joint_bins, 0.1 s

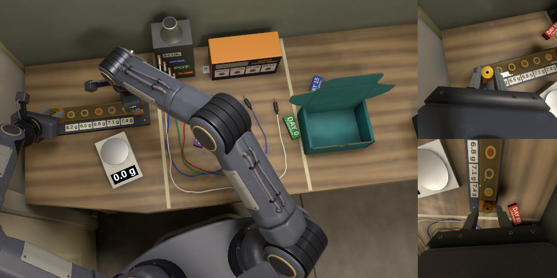R joints -30 63 -6 59 -14 67 127, 563 49 905, 0 0 -100, 100 -7 0, 42. L joints 20 37 5 92 21 21 109, 607 276 898, 53 -32 -79, -52 -86 0, 26. Torso joints 502. Base. Camera 109 -14 1965, 26 -9 -96, -32 -95 0

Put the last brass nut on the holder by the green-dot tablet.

128 128 128 128 128 128 128 97 129 129 128 128 128 127 127 50 128 128 128 128
